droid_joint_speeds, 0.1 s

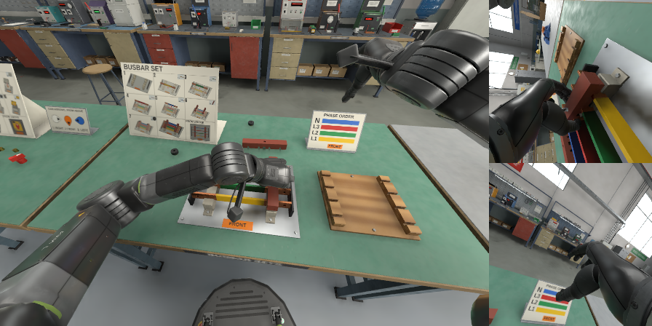R joints 96 63 -63 125 -146 87 -107, 533 -303 323, 63 -10 -77, 72 -31 63, 82, tips 14 -2 125, 22 97 126, 5 94 127, -12 53 106, -25 65 106. L joints 67 15 -68 115 49 -67 -22, 416 -115 69, 55 -12 -82, 19 98 -1, 43, tips 15 -18 124, 23 -76 125, 6 -76 125, -10 -40 66, -21 -39 59. Torso joints 244. Base. Camera 117 -7 481, 68 -4 -74, -6 -100 0

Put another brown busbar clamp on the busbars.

[0.00, 0.00, 0.00, 0.00, 0.00, 0.00, 0.00, 0.00, 0.000, 0.000, 0.000, 0.000, 0.000, 0.000, 0.003, 0.010, -0.001, 0.002, -0.003, -0.036, -0.006, -0.001, -0.086, 0.00, 0.00, 0.00, 0.00, 0.00, 0.00, 0.00, 0.56, 0.000, 0.000, 0.000, 0.000, 0.000, 0.000, 0.000, 0.000, 0.000, 0.000, 0.000, 0.000, 0.000, 0.000, 0.000, 0.000, 0.000, 0.000, 0.00]
